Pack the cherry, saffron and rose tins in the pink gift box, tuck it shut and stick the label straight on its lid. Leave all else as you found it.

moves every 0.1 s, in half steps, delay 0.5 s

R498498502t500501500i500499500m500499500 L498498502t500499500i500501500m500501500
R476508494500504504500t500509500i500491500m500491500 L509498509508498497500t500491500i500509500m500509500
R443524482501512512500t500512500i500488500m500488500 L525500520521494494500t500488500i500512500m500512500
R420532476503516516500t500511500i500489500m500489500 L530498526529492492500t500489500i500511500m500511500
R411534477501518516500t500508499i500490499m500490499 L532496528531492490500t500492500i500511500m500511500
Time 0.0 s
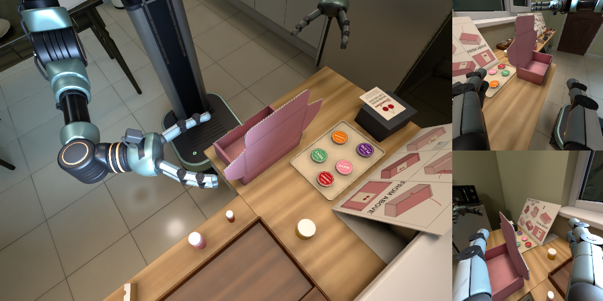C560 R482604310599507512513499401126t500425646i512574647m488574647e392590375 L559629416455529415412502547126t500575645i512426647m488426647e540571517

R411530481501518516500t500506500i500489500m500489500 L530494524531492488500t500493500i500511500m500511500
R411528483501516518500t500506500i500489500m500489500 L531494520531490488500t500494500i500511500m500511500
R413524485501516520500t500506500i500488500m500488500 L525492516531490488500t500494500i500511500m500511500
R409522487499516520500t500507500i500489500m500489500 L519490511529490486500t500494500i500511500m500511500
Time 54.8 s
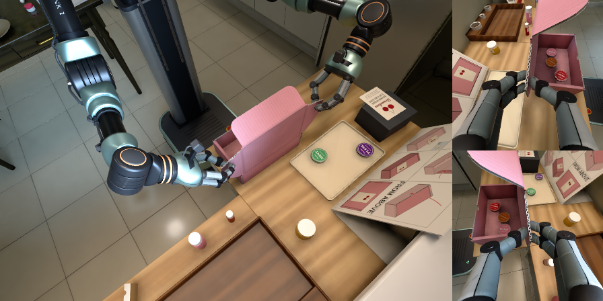C560 R488640316571564530546489412000t500493645i512508646m488508646e405605367 L551640360447563443433511574000t500509645i512494647m488494647e529603453

R498498522504534500500i500494497m500489495 L479498508502466504500t500491496m500511495
R500498524504534498500 L477498506500466506500
R504498524506534498500 L476498504500464506500
R506498525506536498500 L476498504500464506500
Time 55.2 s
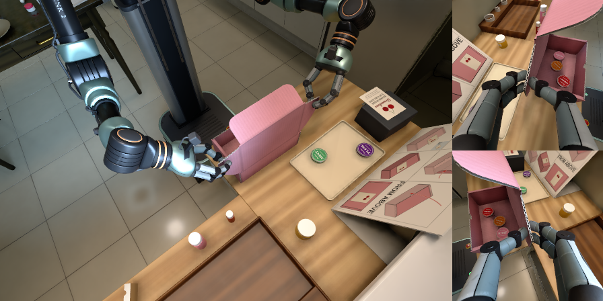C560 R486639319575564514525492404000t500493645i512507646m488509647e398612376 L549640363461564434418508557000t500509645i512494646m488493647e522611463

R506498525506534496500 L476498502499466508500
R506498525508534497500 L474498500501466510500
R508498525512532495500 L474498500499468514500
R508500525515530491500 L472500502497470516500
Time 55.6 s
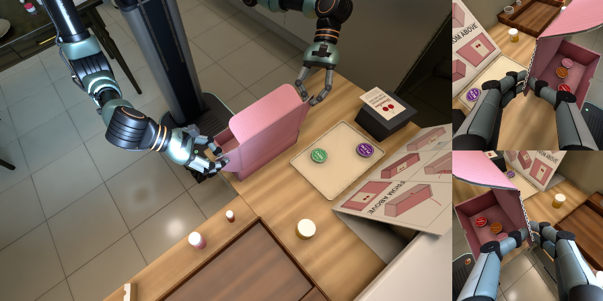C560 R485640322576565496499495400000t500493644i512508646m488510647e393617388 L546640365477564427406505533000t500508645i512494646m488492647e512616471

R508502529517526487500 L472502502493472519500
R508504531517524483500 L468504504488476521500
R505510535514522479500 L465510505484478521500
R501516540508520475500 L463516511479480516500
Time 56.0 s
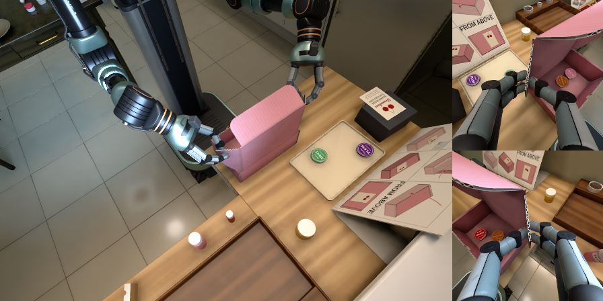C560 R485639326574564479473500404000t500493644i512509646m488509646e395620401 L542639366494564424400500507000t500508645i512493646m488493647e500619473

R493526546498514472500m500491497 L460526521473486508500
R484536547488508473500 L460534529470492498500t500489495i500507498m500509497
R480546547482502477500 L463546533471498490500
R479552541477498480500 L469552534473500484500
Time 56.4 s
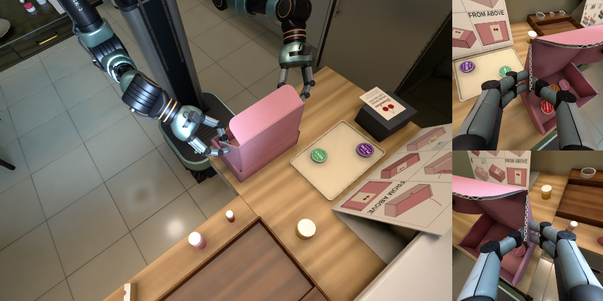C560 R487640332574561471454514412000t500493645i512508646m488509646e398621412 L536640367502560420402486487000t500509645i512494646m488493646e488620476

R482554531477498482500 L476552526477500484500
R488548521481498487500 L483546519483502489500
R491542517485498491500 L487542513485502491500
R495530512490498493500 L491530509490502493500
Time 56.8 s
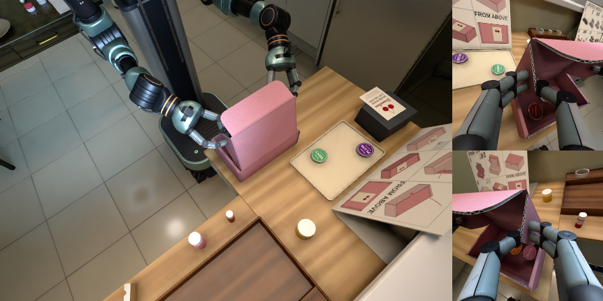C560 R485644340581544461448523418000t500492645i512509645m488509646e393620428 L529644371509544411405477479000t500510646i512494646m488493647e475620486

R498516506 L496516504496502496500
R500508504 L496508502
Ri500493499m500489495
hold
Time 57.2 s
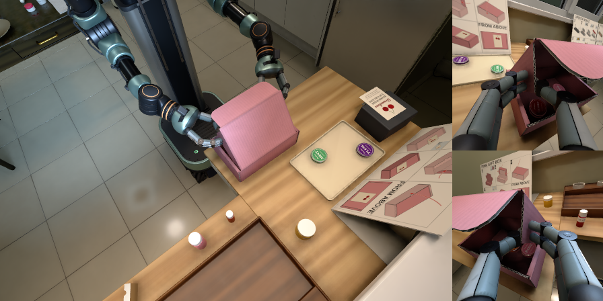C560 R481653346585526455450515415000t500492645i512509645m488510647e386618434 L525653377514527405403484482000t500510646i512493646m488492647e471618494

hold
Rt500506498i500497499m500494498 Lt500488494i500506498m500511495
Rt500501500i500500499m500500501
Rt500499500i500502500m500502500
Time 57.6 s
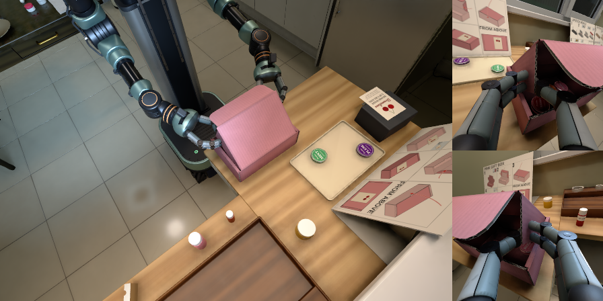C560 R480657347586521454451513414000t500492645i512509645m488510647e385618434 L524657378515521403402487482000t500510646i512494646m488492647e471618495

Rt500498500i500503500m500503500
R502502502500500500500t500496499i500504500m500504499
Rt500493499i500506500m500505499
Ri500506501
Ri500506501m500503500
R491498511t500494500i500507501m500506500
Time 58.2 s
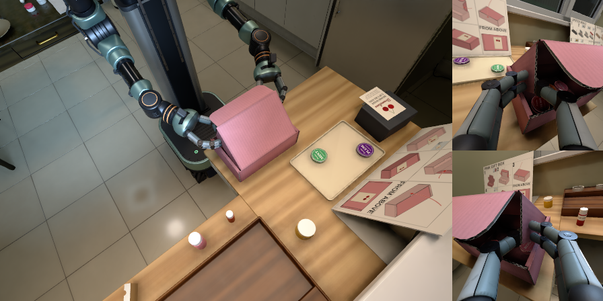C560 R480657347586521454451513414002t500491646i512509645m488511647e385618434 L524657378515521403402487482000t500510646i512494646m488492647e471618495

R476496532i500503500m500506500
R457496537500498500500t500491500i500507500m500510500
R442494522500496502500t500485500i500513500m500514500
R440490500500490506500t500478500i500521500m500520500 Li500505499
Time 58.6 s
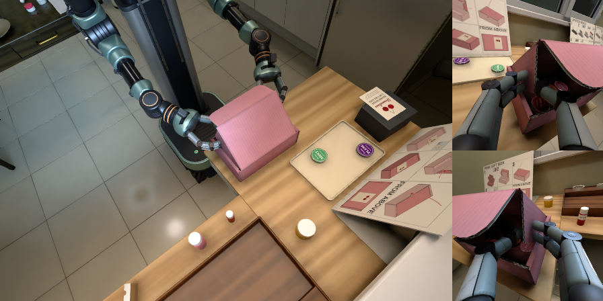C560 R480657348586521454451513414012t500486645i512515646m488516646e386618435 L524657378515521403402487482000t500510646i512494646m488492647e471618495

R449482482503480510500t500474500i500526500m500524500
R462478473505472512500t500476500i500525500m500523500
R470478470505468516500
R480478472505470516500
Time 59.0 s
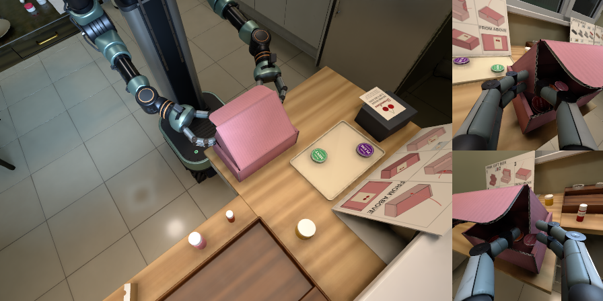C560 R476657353586522455451513414027t500478645i512521646m488523646e381616439 L524657378514521403402487483000t500510646i512494646m488492647e471618495

R492476475505472516500
R503476480503472514500
R509476481503472514500m500501500
R513476481505472514500
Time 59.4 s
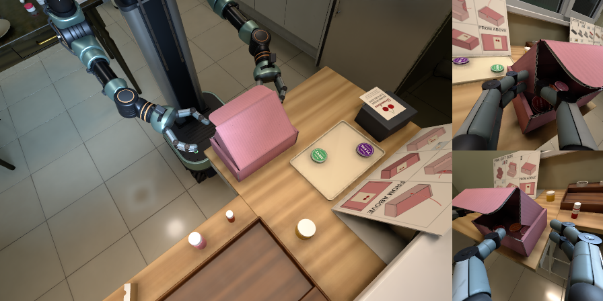C560 R464654350590529468463512408080t500451646i512548647m488548647e365614429 L524657378514521403402487483000t500510646i512494646m488492647e471618495

R515476483505472516500
R515476483503472514500
R515476483503472514500
R517478485505472516500 Li500504499m500512494
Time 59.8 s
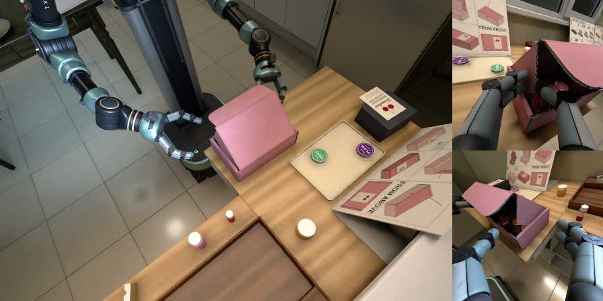C560 R462649345591540489483512402095t500443645i512556647m488555647e358613411 L524657378514521403402487483000t500510646i512494646m488492647e471618495

R523480492505472516500
R530482498503472514500
R536486505503472514500
R543488509505470516500
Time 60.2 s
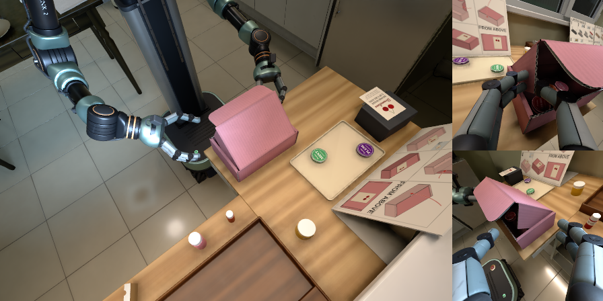C560 R465645342586550509502514401096t500443645i512556647m488556647e364614397 L524657378514521403402487483000t500510646i512494646m488492647e471618495

R549490516505470518500
R556492524505468518500
R560496529505468516500
R564498531505470516500
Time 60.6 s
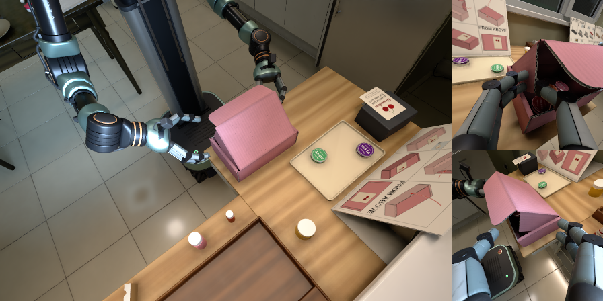C560 R470641340576559528521518404096t500443645i512556647m488556647e378615387 L524657378514521403402487483000t500510646i512494646m488492647e471618495

R560500531503474516500 L498502500
R552504530501480512500
R540512527500490506500
R527512520500496502500
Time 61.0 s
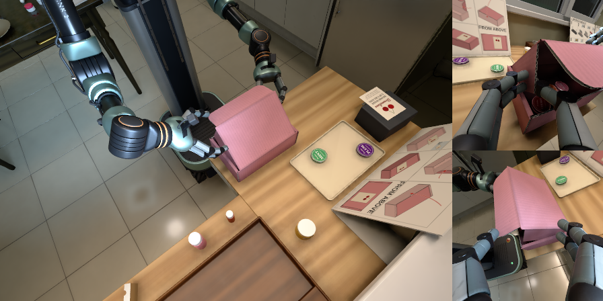C560 R479640343562565544537525410096t500443645i512556647m488556647e400614381 L524657378514521403402487483000t500510646i512494646m488492647e471618495

R513506509
hold
R500500502
hold
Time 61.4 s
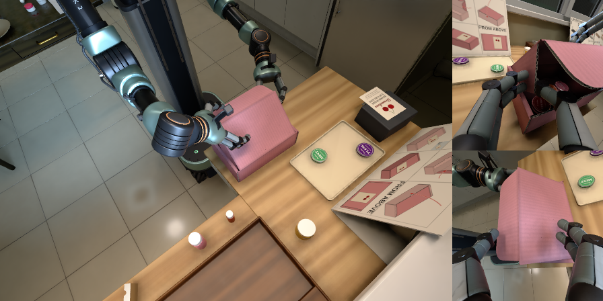C560 R493640350542570558553534422096t500443645i512556647m488556647e421608379 L524657378514521403402487483000t500510646i512494646m488493647e471618495

hold
hold
R492504501498502498500t500503500i500499500m500499500 Lt500493497i500502500m500506498
R488510501498504498500t500509501i500494501m500494501 Lt500499500i500501500m500501500
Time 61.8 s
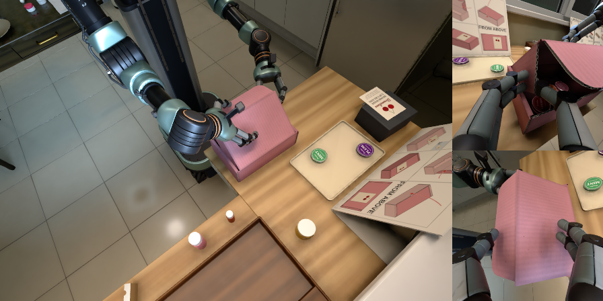C560 R497642353540570559554534423096t500443645i512556647m488556647e424607380 L524657378514521403402487483000t500510646i512494646m488493647e471618495

R490510503498502498500t500502500i500499500m500499500 Lt500501500i500498500m500498500
R494506504496500498500t500509500i500493500m500493500 L496502504i500499500m500500499
Rt500516499i500488500m500488500 L484500523t500501500i500498500m500499500
R498502502t500519499i500485500m500485500 L474498546t500500499i500501500m500501500
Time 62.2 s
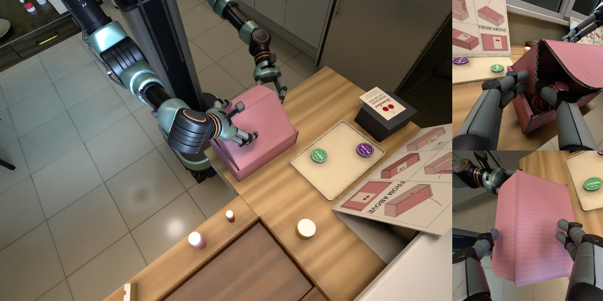C560 R497642353540570559554534423096t500443645i512556647m488556647e424607381 L524657378514521403402487483000t500510646i512494646m488493647e471618495

Rt500510500i500493500m500490500 L486496559500502498500t500508499i500490500m500490500
Ri500497500m500490500 L508494559502506498500t500518499i500482500m500483500
Rt500499500i500502500m500493500 L525496546508518497500t500524500i500475500m500476500
Rt500503499i500498499m500490499 L532496528513526493500t500526500i500472500m500473500
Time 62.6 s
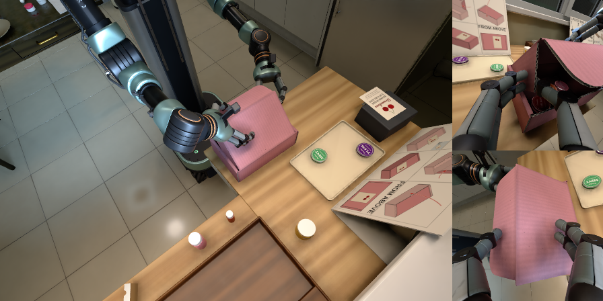C560 R495644353542571557553531421085t500450646i512551647m488552647e422609382 L523657378514521403402487483004t500512646i512492647m488491647e471618495

Rt500504499i500497499 L533496518517530491500t500520500i500475500m500476500
Rt500503500i500498500m500492500 L529498514519532491500m500484499
Rm500494500 L525496508519532491500
Rt500502500i500502500 L522496500517532493500
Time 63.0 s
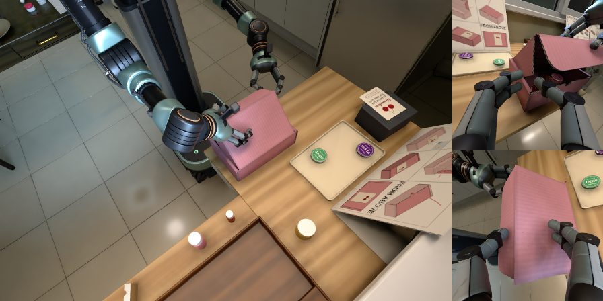C560 R495644353543571556554530421068t500460646i512541647m488548647e422609383 L522657390510523403402488487026t500524646i512481647m488480647e470616506

Rt500501500m500495500 L519498491517532493500
L515498485519532491500
Ri500501500 L513496481519532491500
Rt500501500i500501500m500496500 L512496479517532491500
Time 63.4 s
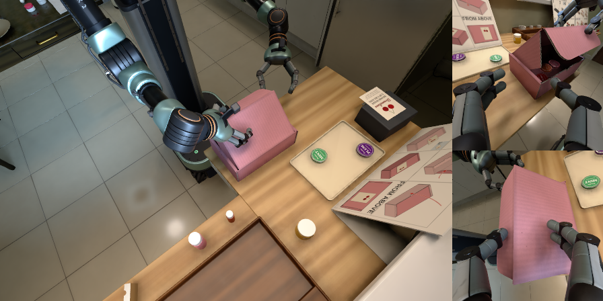C560 R495644353542571556554530421067t500458645i512539647m488546646e422609383 L528657394490536407401495509076t500547646i512454647m488454647e488616512

L510496477517532491500
L510496475519532491500
Rt500501500 L510496477519532491500
L508498477519530491500
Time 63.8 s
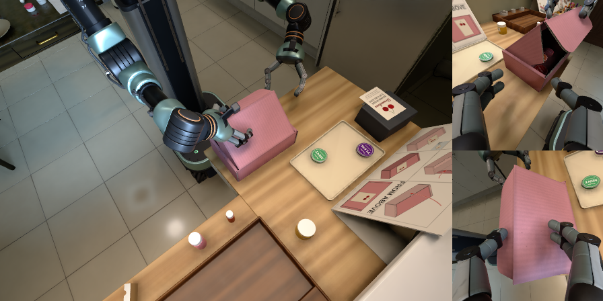C560 R495644353542571556554530421068t500458646i512541646m488546646e422609383 L532657392471548417405498532079t500548646i512453647m488453646e502617506

L502500474517530491500
L492502469515530491500
Rt500501500 L483506465515526493500
L475508464515522493500
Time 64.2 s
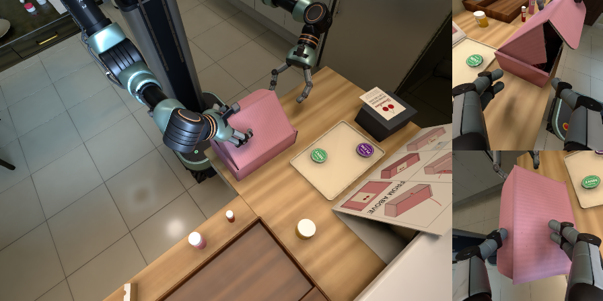C560 R495644353542571556554531421068t500458646i512541646m488546646e422609383 L534657388458559431414498551079t500548646i512453647m488453646e511617491

L478506478508514495500
Ri500501500 L487500491504508498500
L496500500
L500498500
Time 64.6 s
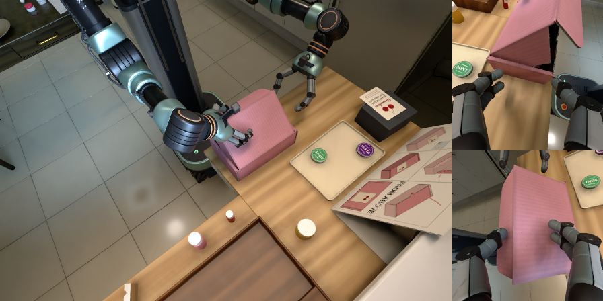C560 R495644353542571556554531421069t500458646i512541646m488546646e421609383 L534658381447570452430495571079t500548646i512453647m488453646e515616474

hold
hold
R498502504500500500500 L492506501
R498502504496500498500t500501500 L484516501500498500500
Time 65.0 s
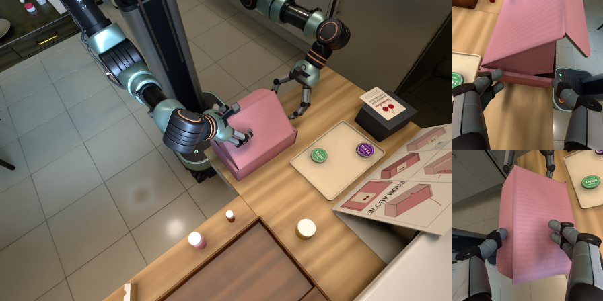C560 R495644353542571556554531421069t500457646i512542646m488545646e422609383 L530659377445574462436492577079t500548646i512453647m488453646e513614463

R496506506492500495500t500499500i500502500m500499500 L486516499
R494506506490500493500t500495500i500505500m500503500 L496512500
R496504504492500493500t500493500i500507500m500505500 L500510500
R498504502494500496500t500493500i500506500m500505500 L498510502
Rt500495500
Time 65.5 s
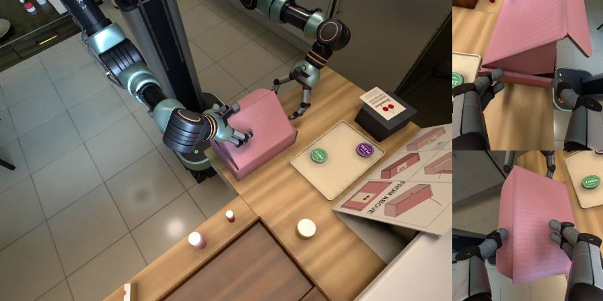C560 R495644353543571556554530421069t500457646i512542646m488545646e421609383 L530660377445574462436492577079t500548646i512453647m488453646e513614462

Rt500501500i500499500m500499500
R500502500496500498500t500509500i500494500m500494500
R500504502492500495500 L498508504504500500500
R498506502488500493500 Li500498501
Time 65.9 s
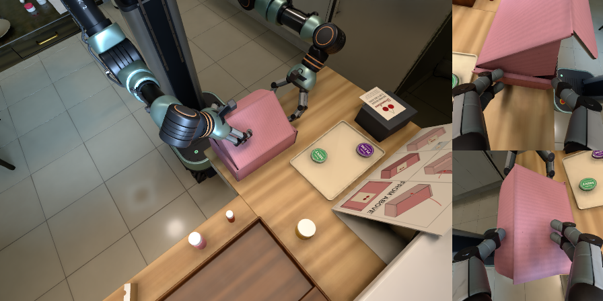C560 R494646354545572552555523420076t500453646i512546647m488546646e419611386 L529663377445574460436493576078t500548646i512454646m488453646e512614462

R498508500487500491500m500496500
R500508500489500491500t500505500i500498500m500496500 Li500498501
R500508500490500493500t500506500i500498500m500496500
R500508500488500493500t500507500i500496500m500495500 Lt500501499i500497500
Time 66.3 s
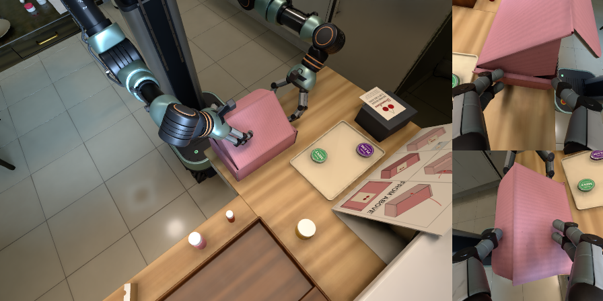C560 R494646354547573550555521419080t500450646i512547647m488547646e419612387 L529663377445574460436494576078t500548646i512454646m488453646e512614463

R500508500488500493500
R500508500488500493500 Li500497501
R498510500491500491500
R498510500491500491500t500505499i500498500m500498500
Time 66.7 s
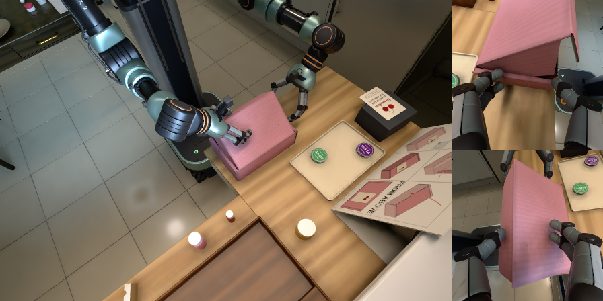C560 R494647354551574544556510418071t500455646i512543647m488544646e417614391 L529663377446574460436494576078t500548646i512453646m488453646e512615463

R500508500490500493500t500509499i500495500m500495500 Lt500500501i500497501
R500506500t500510499i500494500m500494500
R500504498496500498500t500510499i500494499m500493499
Rt500506500i500498500m500495500
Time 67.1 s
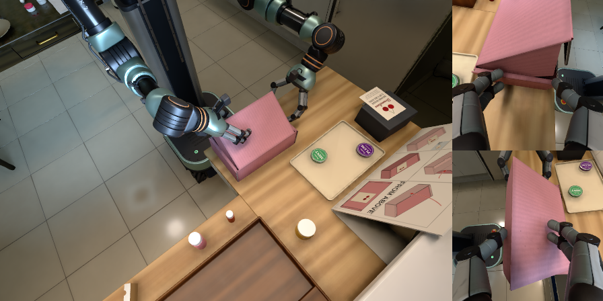C560 R494649354554575538557501418065t500458646i512540647m488540646e415615394 L529663377446574460436494576079t500549645i512453646m488453646e512615463

Rt500504500i500501500m500497500
Rt500502500i500503500m500498500
Rt500501500m500499500
Li500496500
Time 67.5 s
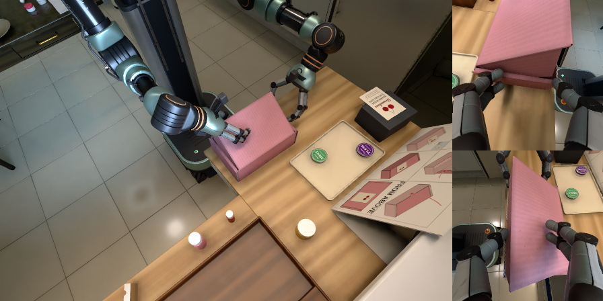C560 R494650354558574534557494418059t500461645i512536647m488538646e413616397 L529663377446574460436494576079t500549645i512453647m488453646e512615463

R498508502496502498500t500501500i500499500 Lt500499499
R496512504488502493500t500501500i500499500m500501500
R494518506483500489500t500499500i500501500m500502500 Lt500499500
R493526508479500486500m500502500
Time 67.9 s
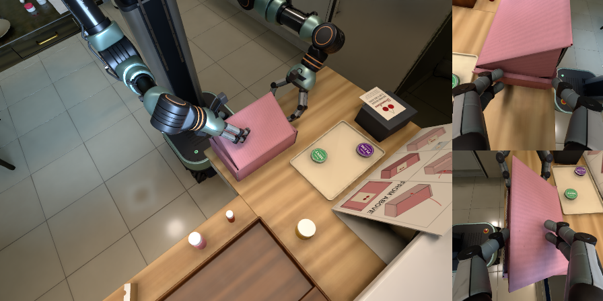C560 R494650354558574534557493418057t500462645i512535646m488537646e413617397 L529663377446574460436494576079t500549646i512453647m488453646e512615463

R493530510475500484500 Li500496501
R493530510475500484500
R496520506485500489500t500503500 Lt500501500
R500510502
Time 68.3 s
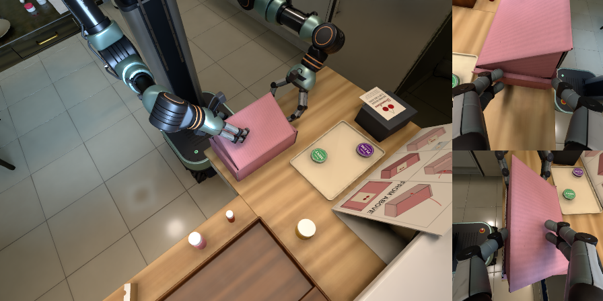C560 R494652354561574529556486418060t500460645i512535646m488538646e411617400 L529663377446574460436494576079t500548645i512453646m488453646e512615463

R500504500498500498500
Rt500504500
hold
Rt500504500
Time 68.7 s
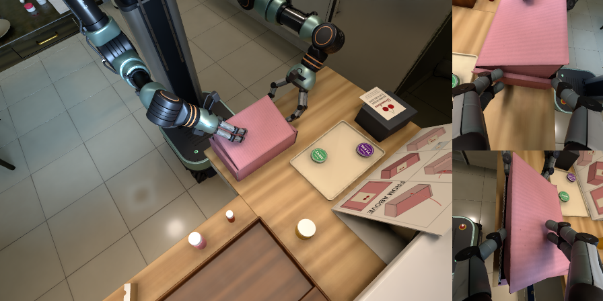C560 R492657356569570518554467422064t500457645i512537646m488541646e406620409 L528663377446574460436494576078t500548645i512452647m488453646e512615463

Rt500502500i500503500m500501500
R500500502508500507500t500501500
R496500506515502511500m500502500
R495500508519502513500
R493504510521500516500t500498500i500505500m500502500
R493508508525500518500t500496500m500499501
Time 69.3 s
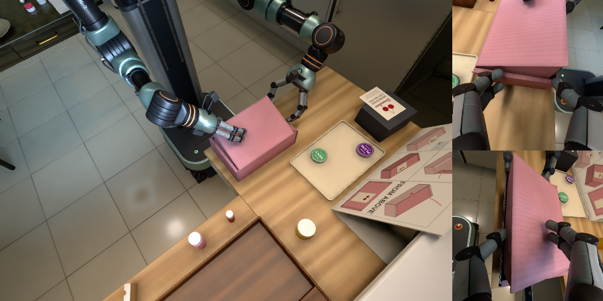C560 R492658356570570517553465423064t500458645i512537646m488541646e404620410 L529663377446574460436494576079t500549645i512453647m488453646e512615463

R493512508529500520500 Li500495500
R496512504531500520500
R498512500527500518500m500494501
R498510500519500511500m500492501
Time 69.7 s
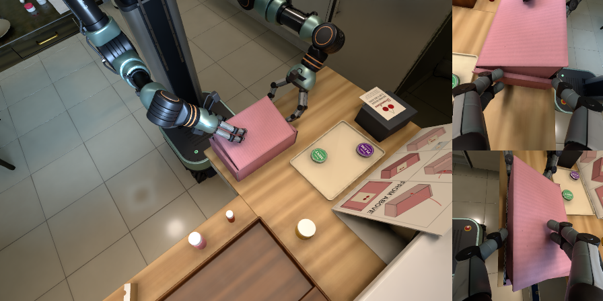C560 R492657357566572522554475420067t500458645i512539646m488546646e406620408 L529663377446574460436494576079t500549645i512453647m488453646e512615463

R498506502510500507500m500492501
Rm500492500
Rm500492500 Lt500499500
R498504504504500502500m500492500 Li500495500
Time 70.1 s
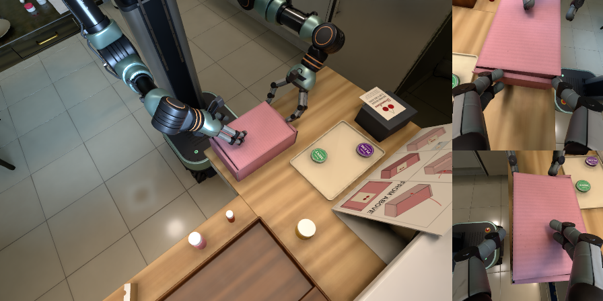C560 R491659359557574536556497417075t500455645i512543646m488551646e410618401 L529663377446574460436494576079t500549645i512453647m488453646e512615463

hold
R498500502 L500506504
R492484497 L505488508502500500500
R487464487502502500500t500504500i500495500m500494500 L513468513500500498500t500496500i500502501m500504500
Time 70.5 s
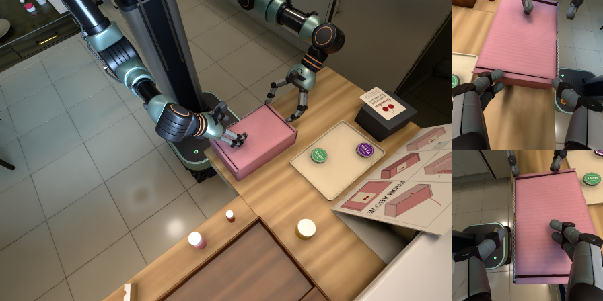C560 R491659358553574541556505417074t500455645i512543646m488548647e412617398 L529663377446574460436494576079t500549645i512453646m488453646e512615463

R484454473502508494500t500505500m500494500 L519466515492502493500t500488500i500512500m500512500
R483460461503514488500t500505500i500495500m500495500 L519480519483502487500i500512500m500512500
R484470449503520482500t500505500i500495500m500495500 L520494522477504482500t500489500i500511500m500512500
R484474441503524480500t500505500i500495500m500495500 L520502524473504480500t500489500i500512500m500512500
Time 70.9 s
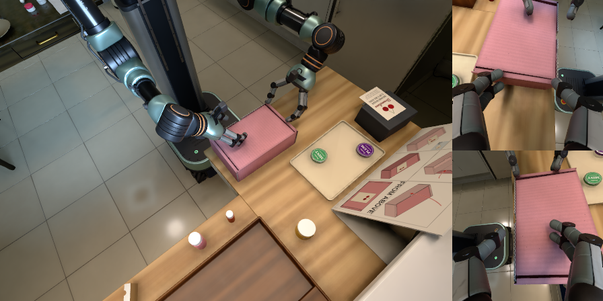C560 R491659359553574541556506417072t500455645i512543646m488544647e412617398 L528663377446574460436494576079t500548645i512452646m488453646e512615463

R484476441503524480500t500505500i500495500m500495500 L520504522471504480500t500489500i500512500m500512500
R487474439504526478500t500505500i500495500m500495500 L522504524472504478500t500488500i500512500m500512500
R487476439504526478500t500505500i500495500m500495500 L522504522471504480500t500493500i500512500m500506500
R486478443501524480500t500505500i500495500m500495500 L522506522471504480500t500495500i500506500m500505500
